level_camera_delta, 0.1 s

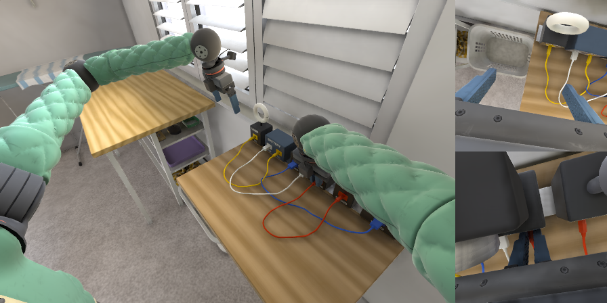R 206 523 460, 22 96 15, 57 0 -82, 10. L -46 373 715, 17 98 12, 55 0 -83, 110. Camera 575, -7 64 77, 99 12 0

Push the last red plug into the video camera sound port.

R506500504500500500490 L500500499
